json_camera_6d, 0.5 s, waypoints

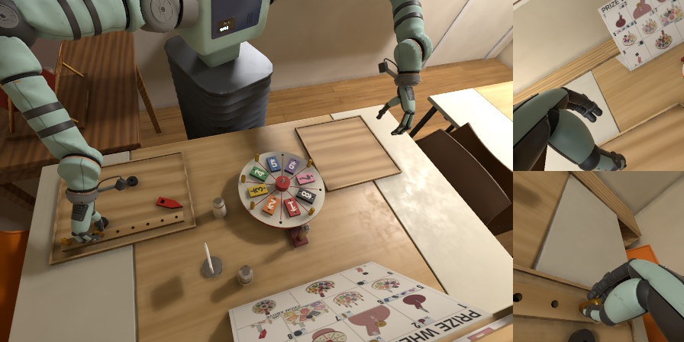R -422 163 646, -7 55 83, -23 80 -55, 6, tips 13 30 105, 18 49 105, 3 48 106. L 401 -144 743, -33 62 71, -40 -78 49, 57, tips 13 -4 104, 18 -74 105, 4 -74 105. Base. Camera 706, 7 -55 -83
{"right": {"position": [-0.422, 0.163, 0.646], "rotation": [0.970, 0.233, -0.069, -0.232, 0.803, -0.549], "gripper": 0.006, "thumb": [0.013, 0.030, 0.105], "index": [0.018, 0.049, 0.105], "middle": [0.003, 0.048, 0.106]}, "left": {"position": [0.401, -0.144, 0.743], "rotation": [-0.854, 0.125, -0.504, -0.401, -0.775, 0.488], "gripper": 0.057, "thumb": [0.013, -0.004, 0.104], "index": [0.018, -0.074, 0.105], "middle": [0.004, -0.074, 0.105]}, "base": [0.000, 0.000, 0.000]}

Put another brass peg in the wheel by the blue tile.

{"right": {"position": [-0.416, 0.152, 0.634], "rotation": [0.974, 0.219, -0.059, -0.215, 0.807, -0.550], "gripper": 0.000, "thumb": [0.014, 0.038, 0.103], "index": [0.018, 0.044, 0.104], "middle": [0.003, 0.045, 0.104]}, "left": {"position": [0.401, -0.144, 0.743], "rotation": [-0.854, 0.125, -0.504, -0.401, -0.775, 0.488], "gripper": 0.058, "thumb": [0.013, -0.004, 0.104], "index": [0.018, -0.074, 0.105], "middle": [0.004, -0.074, 0.105]}, "base": [0.000, 0.000, 0.000]}
